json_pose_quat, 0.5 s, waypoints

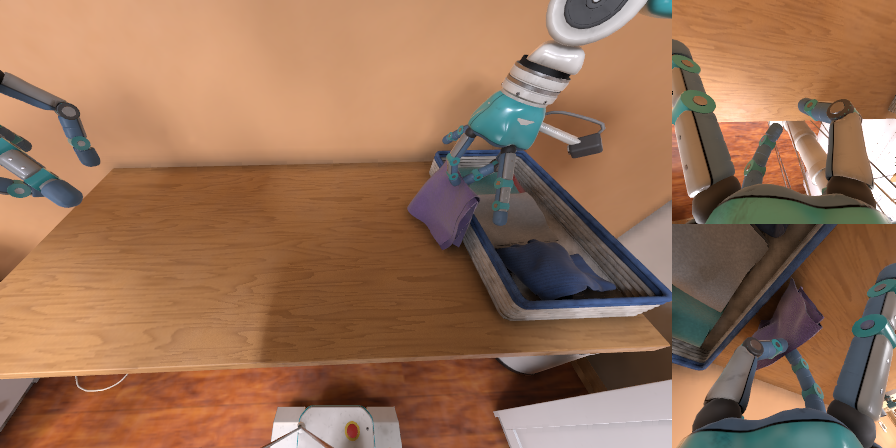R 462 -203 117, 0 18 -98, -4 98 18, 1, tips 0 -4 121, 98 0 106, 0 10 123, -98 0 106. L 346 274 211, 11 -22 -97, 81 -55 21, 28, tips 0 29 123, 98 0 107, 0 -12 123, -99 0 106. Base. Head 0 48. Camera 155 0 354, 67 0 -74, 0 -100 0
{"right": {"position": [0.462, -0.203, 0.117], "rotation": [0.002, -0.018, 0.996, 0.090], "gripper": 0.001, "thumb": [0.000, -0.004, 0.121], "index": [0.098, 0.000, 0.106], "middle": [0.000, 0.010, 0.123], "ring": [-0.098, 0.000, 0.106]}, "left": {"position": [0.346, 0.274, 0.211], "rotation": [0.124, 0.880, 0.458, -0.004], "gripper": 0.028, "thumb": [0.000, 0.029, 0.123], "index": [0.098, 0.000, 0.107], "middle": [0.000, -0.012, 0.123], "ring": [-0.099, 0.000, 0.106]}, "base": [0.000, 0.000, 0.000], "head": [0.001, 0.838]}

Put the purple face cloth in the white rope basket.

{"right": {"position": [0.463, -0.332, 0.070], "rotation": [0.004, -0.017, 0.956, 0.294], "gripper": 0.000, "thumb": [0.000, 0.002, 0.118], "index": [0.100, 0.000, 0.105], "middle": [0.000, -0.002, 0.116]}, "left": {"thumb": [0.000, 0.030, 0.123], "index": [0.099, 0.000, 0.106], "middle": [0.000, -0.011, 0.123]}, "head": [0.002, 0.838]}
